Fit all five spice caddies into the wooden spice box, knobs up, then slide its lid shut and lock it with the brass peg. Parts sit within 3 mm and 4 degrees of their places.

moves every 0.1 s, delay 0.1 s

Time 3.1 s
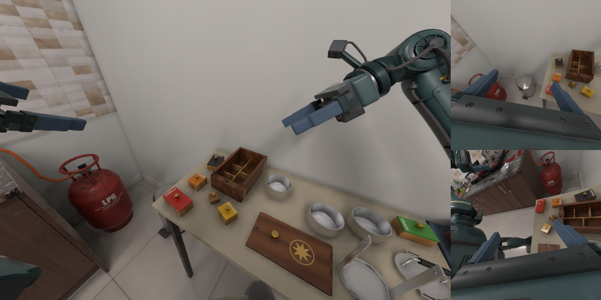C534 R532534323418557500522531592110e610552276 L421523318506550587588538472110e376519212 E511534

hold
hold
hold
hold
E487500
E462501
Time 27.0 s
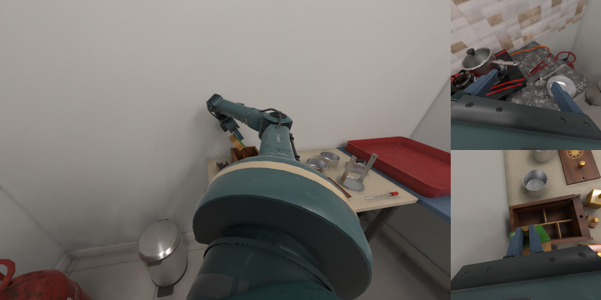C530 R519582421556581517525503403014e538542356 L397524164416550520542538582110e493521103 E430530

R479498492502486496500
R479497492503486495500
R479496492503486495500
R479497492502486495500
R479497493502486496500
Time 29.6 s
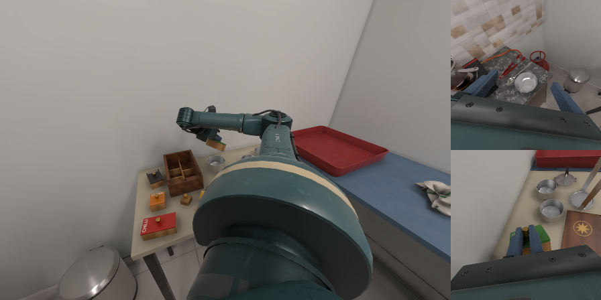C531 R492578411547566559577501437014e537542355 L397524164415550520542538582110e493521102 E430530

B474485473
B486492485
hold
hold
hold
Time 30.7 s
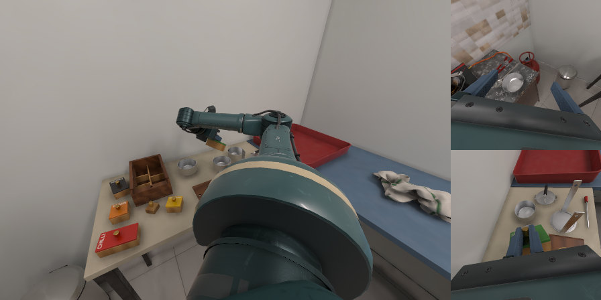C530 R492578411547565559577501437014e537543356 L397524164416550520542538582110e493521103 E430530

E558503
E576504
E570504
E546502
hold
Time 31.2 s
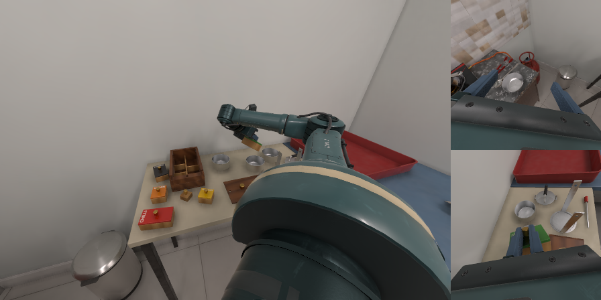C531 R541578407561565544558501418014e570542341 L384524194424550542562538568110e460520109 E445531

hold
hold
hold
hold
hold
R497502509
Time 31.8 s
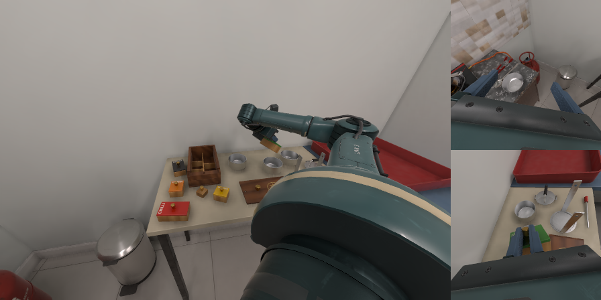C531 R555578403565565539551501414014e579542335 L382524203427550547567538563110e451520112 E450531

R495504519
R492507530
R490507537500500500500
R488509540e462524517
R488511541e461509517
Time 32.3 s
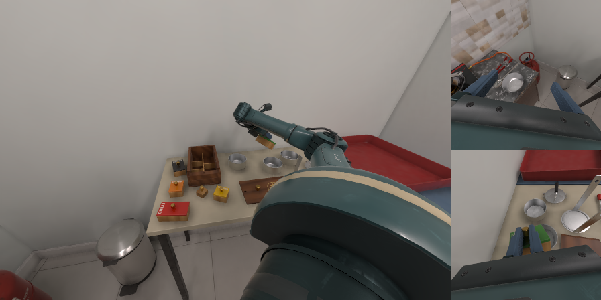C531 R552581417565566538550501414014e569554340 L382524203427550547567538563110e451520112 E450531

R488515539e463502514
R489521535e463502512
R492528526e471501508
R495532518e478502505
R497534509e486504503
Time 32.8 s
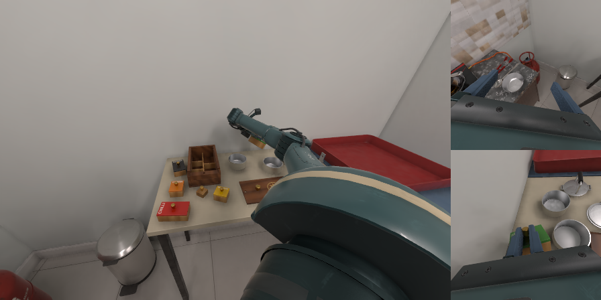C531 R547592434565565539551500414014e550557347 L382524203427550547567538563110e451520112 E450531

R498534504e491504501
R500528501e494506501
R500520500
R500513500
R500507500
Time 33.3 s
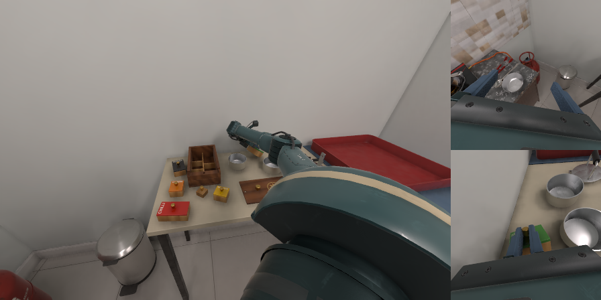C531 R546606436565565539551501414014e545560348 L382524203427550547567538563110e451520112 E450531

hold
hold
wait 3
R500502500
R500504500
R500506500499500500500
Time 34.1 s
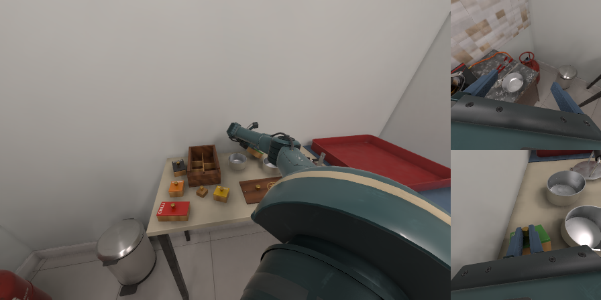C531 R546608436565565539551501414014e544560348 L382524203427550547567538563110e451520112 E450531

R500506499
R499506499
R500500500
R500500500
hold
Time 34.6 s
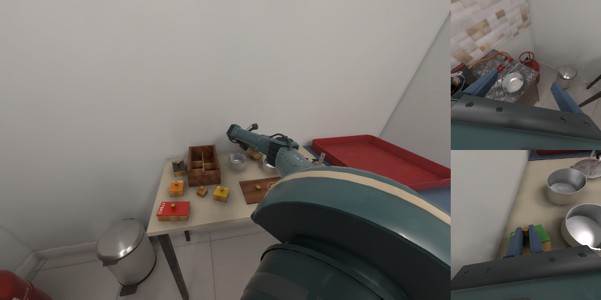C531 R546609436565566539551500414014e543561348 L382524203427550547567538563110e451520112 E450531

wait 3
R499499500
R497500499
R496501497
R495501497
R496502497
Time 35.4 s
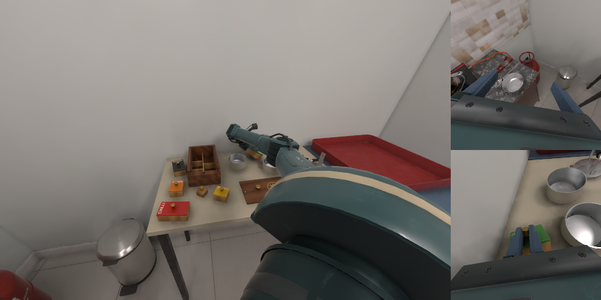C531 R545609435565566539551500414014e544561348 L382524203427550547567538563110e451520112 E450531

R495502497
R495502497
R495502497
R495502497
R496502497
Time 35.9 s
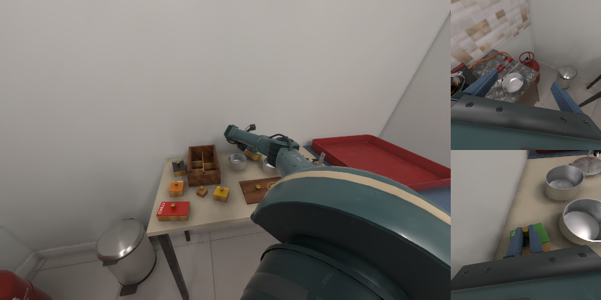C531 R542610434565565539551500414014e544561348 L382524203427550547567538563110e451520112 E450531

R496503498
R496503498
R495503497
R495503497
R496502498
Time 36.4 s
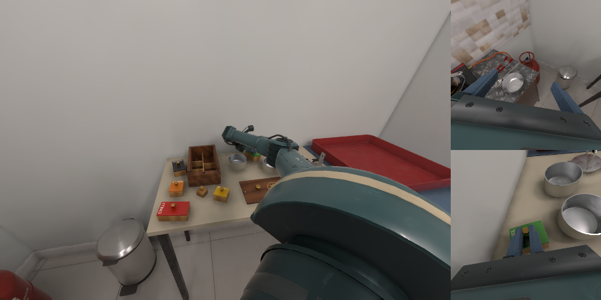C531 R540611432565566539551500414014e543562348 L382524203427550547567538563110e451520112 E450531

hold
R499501500
hold
hold
R498501499
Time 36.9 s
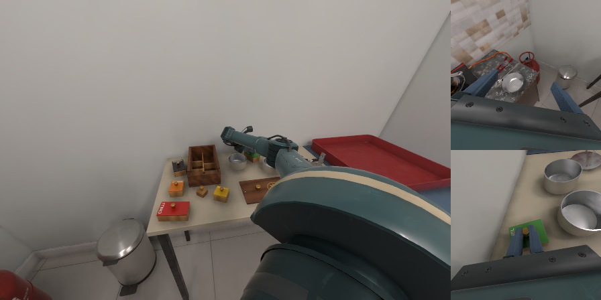C531 R539611432565566539551500414014e543562348 L382524203427550547567538563110e451520112 E450531

R496502498500500500522
hold
hold
hold
hold
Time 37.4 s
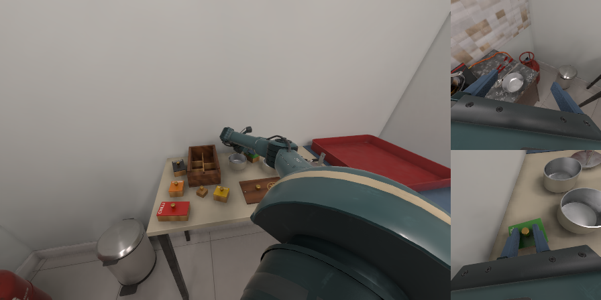C531 R538612431565566539551500414032e543563348 L382524203427550547567538563110e451520112 E450531

hold
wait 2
R500491500
R500481500500499500500
R500475501500496500500
R499473502500491501500
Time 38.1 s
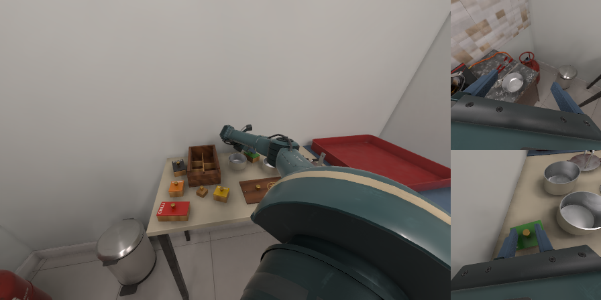C531 R538608431565566539552500414036e544561348 L382524203427550547567538563110e451520112 E450531

R498471502499486501500
R498471503499483501524
R498476503499482501500
R499483503499481501500
R499491503499481500500
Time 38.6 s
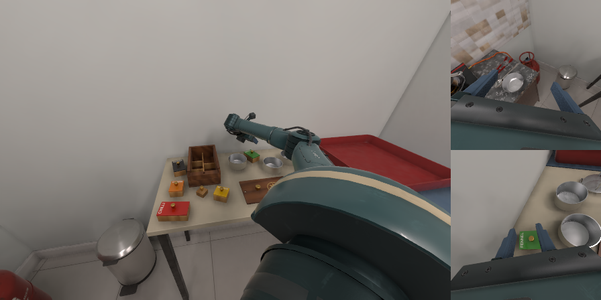C531 R537593432552567553571500430045e557554346 L382524203427550547567538563110e451520112 E450531

R499496502498481500500
R499500502498481500500
R500500502498482500500
R500501502498482500500
R499501501499481500500
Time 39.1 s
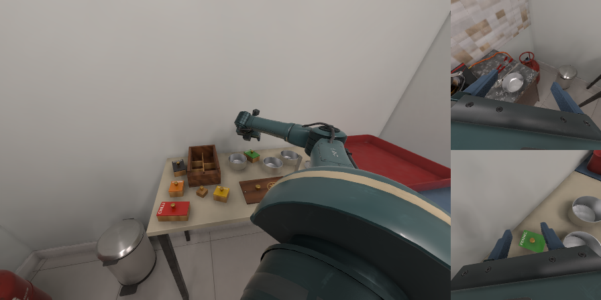C531 R536591433531569566591498459060e569549341 L382524203427550547567538563110e451520112 E450531

R499502501499481500500
R499501501498481500500
R499501501498481500500
R499501500498481500500
R499501499498481500500
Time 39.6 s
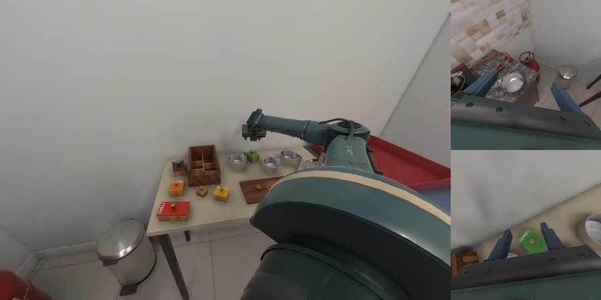C531 R536592434507571570600497492060e578544336 L382524203427550547567538563110e451520112 E450531

R500502499498481500500
R500502500498481500500
R499501500498481500500
R499501499498481500500
R499501498498481499500
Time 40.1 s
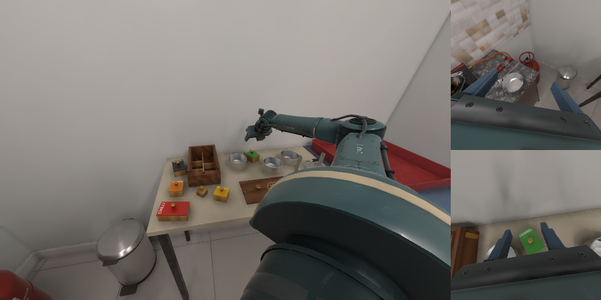C531 R535593433483573566596498527060e582541333 L382524203427550547567538563110e451520112 E450531

R500501498498481499500
R499502498498481500500
R499502498498481500500
R499502497498481500500
R500503497498481500500
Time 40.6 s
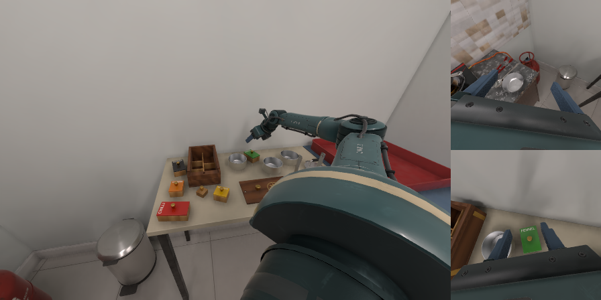C531 R535593433463576554582498558060e582541333 L382524203427550547567538563110e451520112 E450531

R500506497498483500500
R500512498499488500500
R499517499500493500500
R500516499
R500510500
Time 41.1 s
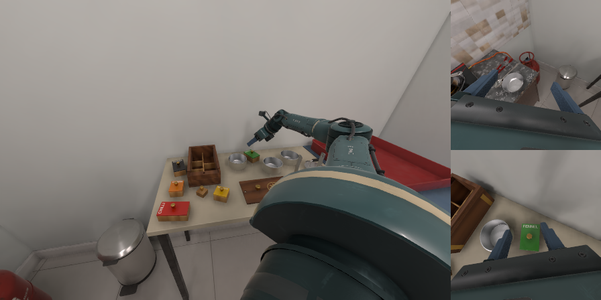C531 R535598431451577541565500576060e578545336 L382524203427550547567538563110e451520112 E450531

hold
hold
hold
R501510500500501500474
R501519500500501500469
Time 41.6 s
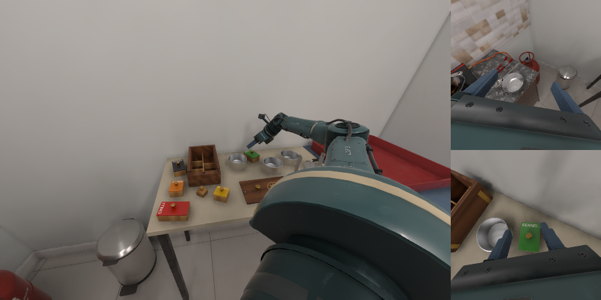C531 R535601431451577541564500577060e578545336 L382524203427550547567538563110e451520112 E450531

R500523500
R500519500
R500515500
R501511500
R500506500
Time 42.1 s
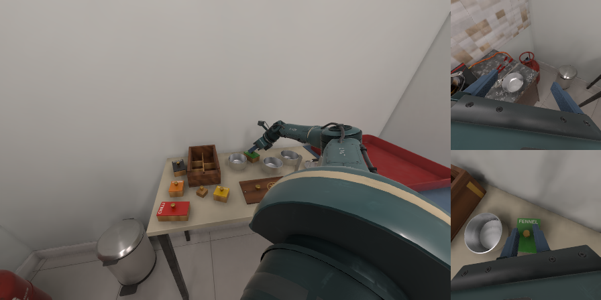C531 R536610431451577542565500576029e576548337 L382524203427550547567538563110e451520112 E450531

hold
hold
R500500500500500500471
hold
hold
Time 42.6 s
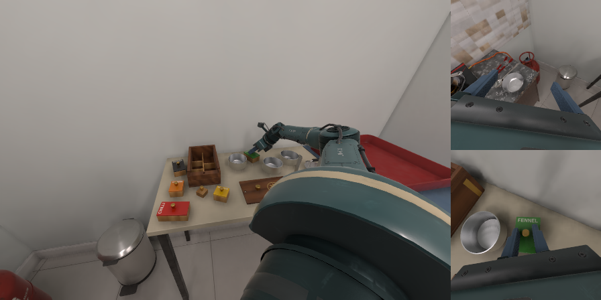C531 R536612431451577541565500576022e575548337 L382524203427550547567538563110e451520112 E450531

hold
hold
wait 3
R500491500500501500500
R500480500500502500500
R500465500500504500500
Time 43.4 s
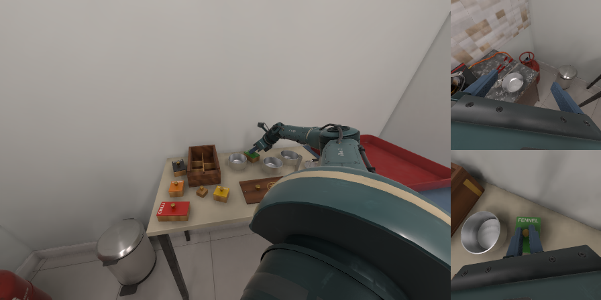C531 R536611431451577542565500576014e576548337 L382524203427550547567538563110e451520112 E450531

R500456500500507500500
R493451500500509500500
R482454499500510500500
R466468497500510500500
R454484495500508500500
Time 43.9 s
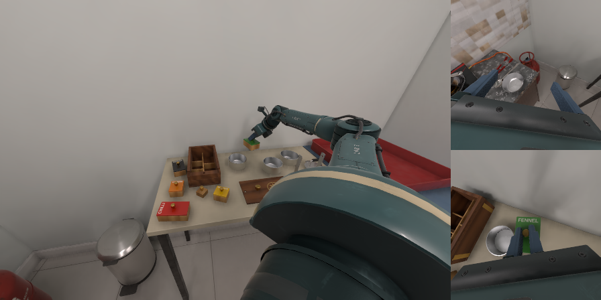C531 R532589431457577548574500567014e580542334 L382524203427550547567538563110e451520112 E450531

R446495493500507501500
R445499493501507501500
R446500493501506500500
R446500492500506500500e473510516
R447500492500506500500e470507515
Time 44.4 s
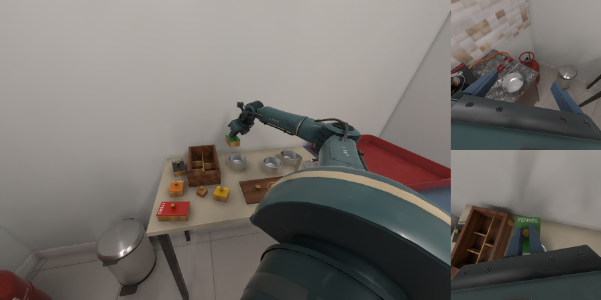C531 R505585428464576553582500557014e572547340 L382524203427550547567538563110e451520112 E450531

R446499493500506501500
R446500492500506501500
R446500493500506500500
R448500492500506500500
R452502493500506500500
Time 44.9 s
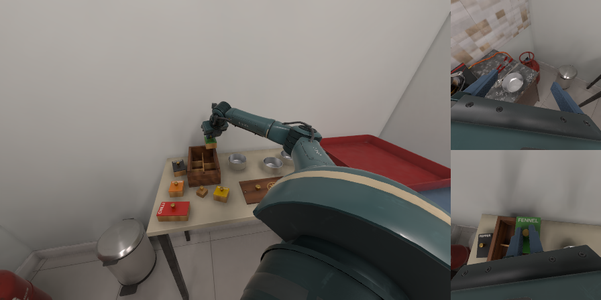C531 R476585424469576557588500547014e553552347 L382524203427550547567538563110e451520112 E450531

R466507495500504500500
R481513497500502500500
R493512499
R497508499
hold
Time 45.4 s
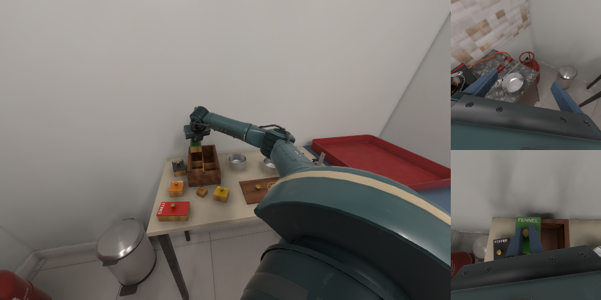C531 R461589422473576559591500541014e539555350 L382524203427550547567538563110e451520112 E450531

R500501500
hold
hold
R501500500
R502502500
R502510500
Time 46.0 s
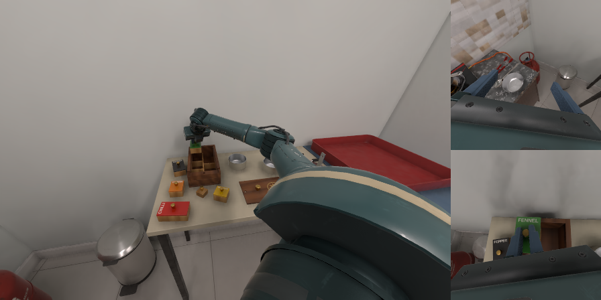C531 R461590422473576559591500541014e539556350 L382524203427550547567538563110e451520112 E450531

R500518500
R499521500
R499520500
R500514501
R500509500
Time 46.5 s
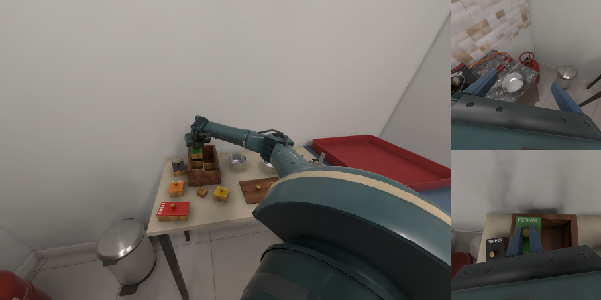C531 R461599422473576559591500541014e539558349 L382524203427550547567538563110e451520112 E450531

hold
hold
hold
R499500500
R499502499
R499503499
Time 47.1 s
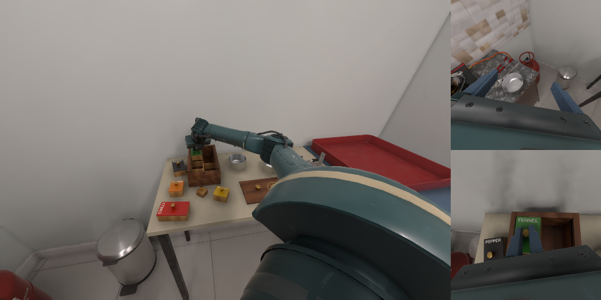C531 R460601422473576559591500541014e539559349 L382524203427550547567538563110e451520112 E450531

R500504500
R500504500
R500504500
R500505499
R500505500
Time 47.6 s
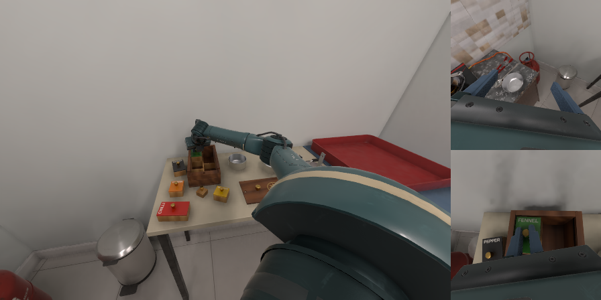C531 R460603422473576559591500541014e538560349 L382524203427550547567538563110e451520112 E450531

R500505500
R500504500
R500505500
R500505500
R500505500
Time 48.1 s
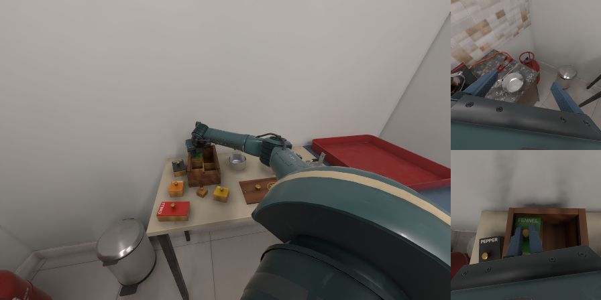C531 R460606422473576559591500541014e538561349 L382524203427550547567538563110e451520112 E450531

R500505499
R500505499
R500505500
R500504500
R500504500
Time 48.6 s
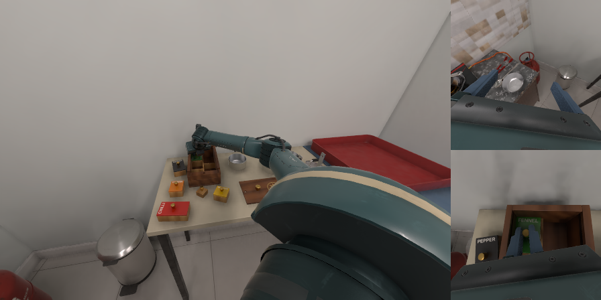C531 R460609422473576559591500541014e538562348 L382524203427550547567538563110e451520112 E450531

R500503500
hold
hold
R501501500500500500510
R501501500500500500506
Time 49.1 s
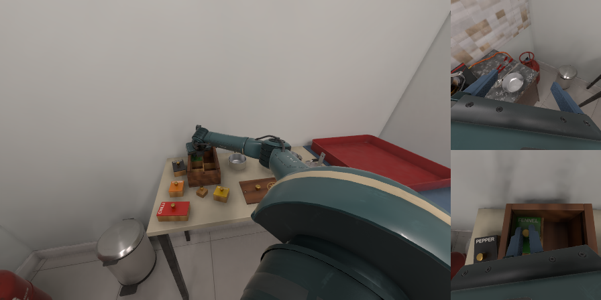C531 R460609422473576559591500542014e538562348 L382524203427550547567538563110e451520112 E450531

hold
R500500500
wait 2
R500491500
R500481500
R500470501500504500500
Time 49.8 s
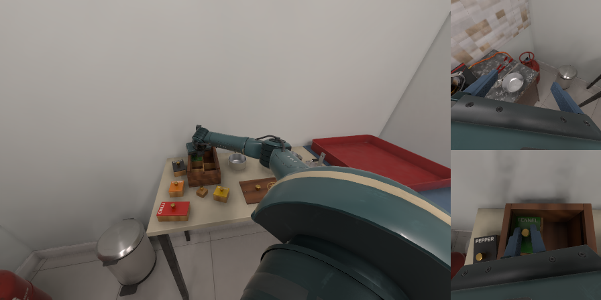C531 R460609422473576559591500542020e538562348 L382524203427550547567538563110e451520112 E450531

R499467499500508500500
R493468493500513500500
R485473486500517500540
R473486478500518500500
R465499471500517500500
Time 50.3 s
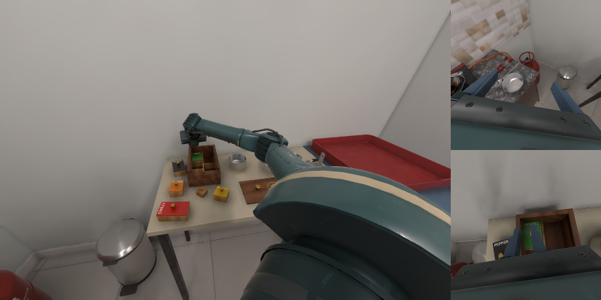C531 R457593419483576562597501525025e533558349 L382524203427550547567538563110e451520112 E450531

R464508469500515500500
R468511472500513500500
R479515482500509500500
R490517491
R498514497500501500500
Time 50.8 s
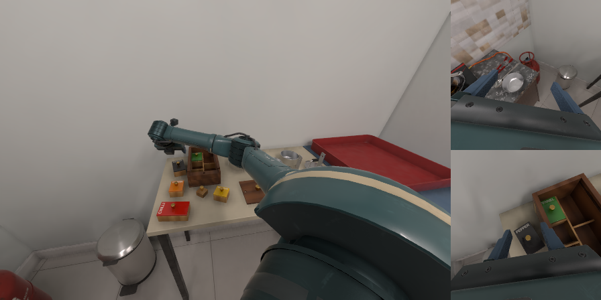C531 R441596405499576565600501500060e513560347 L382524203427550547567538563110e451520112 E450531

R500508500
R500504500
hold
hold
hold
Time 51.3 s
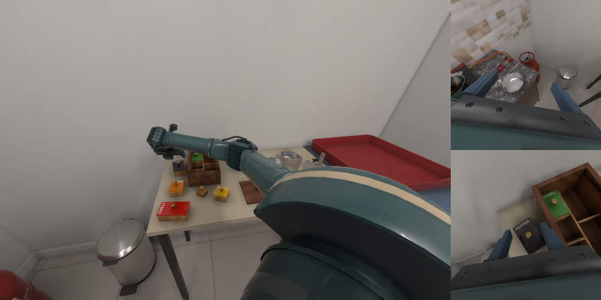C531 R440600405500576565600501499060e512562346 L382524203427550547567538563110e451520112 E450531

R500509500500500500474
R500519501500500500469
R499523501
R499520500
R500515499
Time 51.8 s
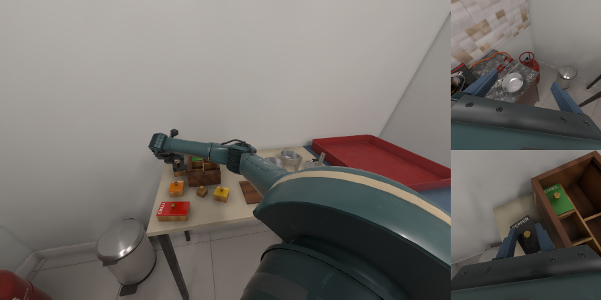C531 R440607405500576565600501499035e512564345 L382524203427550547567538563110e451520112 E450531

R500511499
R500506500
hold
hold
R501500500500500499471
hold
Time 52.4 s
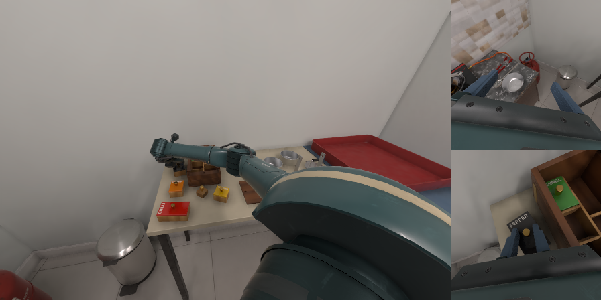C531 R440611405500576565600501499029e512566344 L382524203427550547567538563110e451520112 E450531

R500499500500500500500
hold
hold
hold
R500491500e499493503
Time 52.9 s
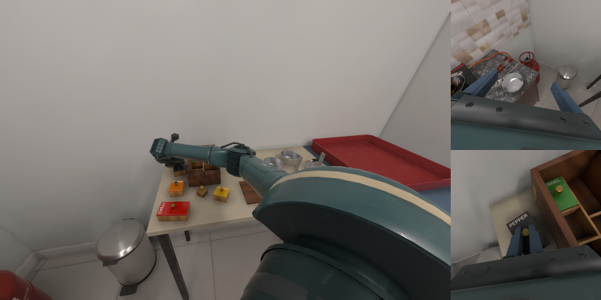C531 R440611405500576564600501499014e511566344 L382524203427550547567538563110e451520112 E450531

R500480500
R500466500500502500500
R501457499500504500500
R508453498500505500500
R519455496500506500500
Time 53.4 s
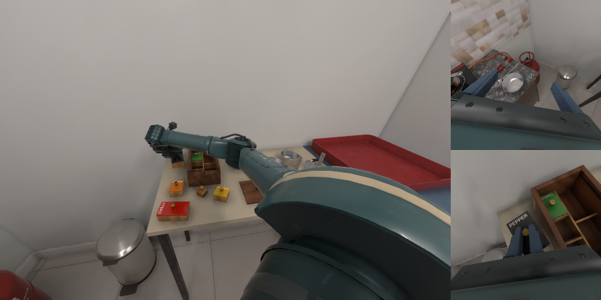C531 R441596405503576565600501495014e511560346 L382524203427550547567538563110e451520112 E450531

R535468493500507500500
R547483490500507500500
R554494489500506500500
R556499489500506500500
R554501489500506500500
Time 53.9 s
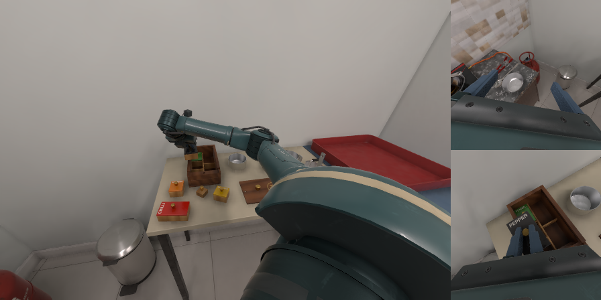C531 R463584400509576564599501484014e527556350 L382524203427550547567538563110e451520112 E450531

R550503490500505499500
R535509492499504499500
R519514495
R508513498
R503508500
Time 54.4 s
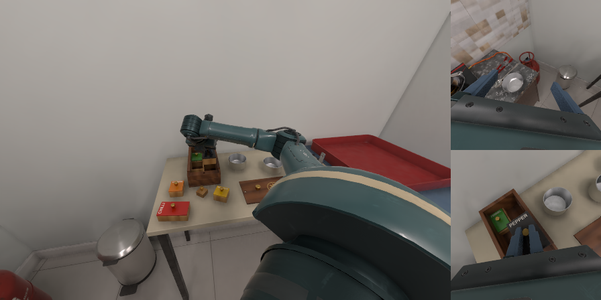C531 R481588396514576563597501477014e547556348 L382524203427550547567538563110e451520112 E450531

hold
R500501500
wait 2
R499500499
R498502499
R498510499
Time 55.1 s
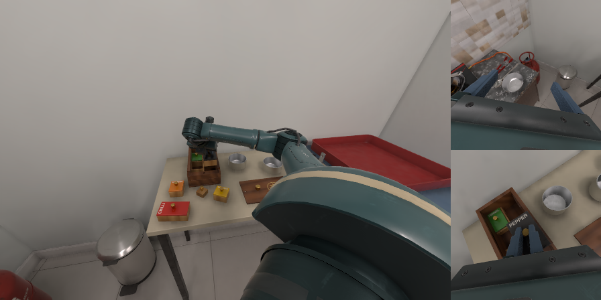C531 R482589396514577563597501477014e548556348 L382524203427550547567538563110e451520112 E450531

R500518499
R501521499
R501520499
R501515499
R500508500
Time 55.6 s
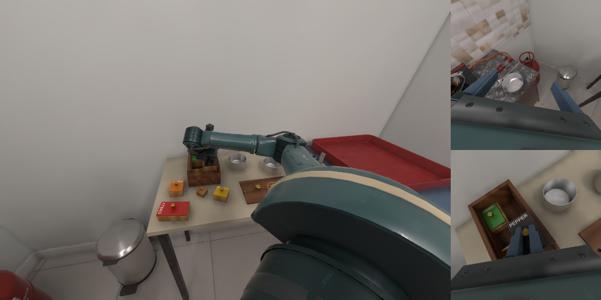C531 R481598395514577563597501477014e548559348 L382524203427550547567538563110e451520112 E450531

R500503500
hold
hold
hold
R500500500500501500500
R500502500
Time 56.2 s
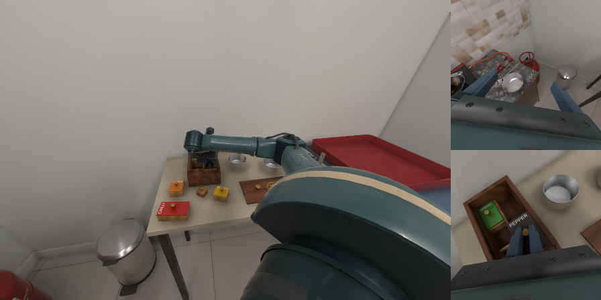C531 R481600395514577563597501477014e548560347 L382524203427550547567538563110e451520112 E450531

R500503500
R500504500
R500504500
R500504499
R500504500
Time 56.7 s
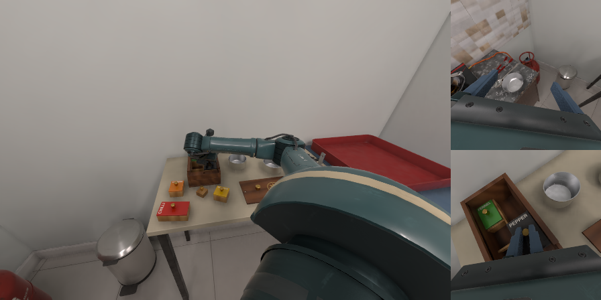C531 R481602395515577563597501477014e548560347 L382524203427550547567538563110e451520112 E450531

R500505500
R500505500
R500505499
R500505500
R500505500
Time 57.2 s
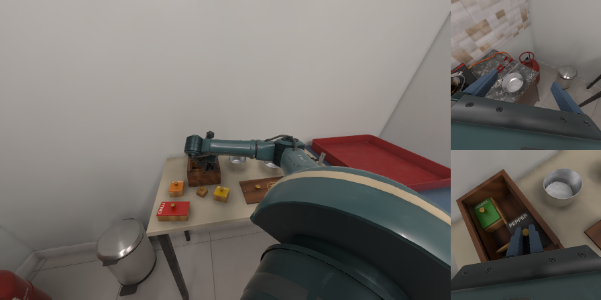C531 R481605395515577563597501477014e548561347 L382524203427550547567538563110e451520112 E450531

R500504500
R500504500
R500505500
R500505499
R500505499
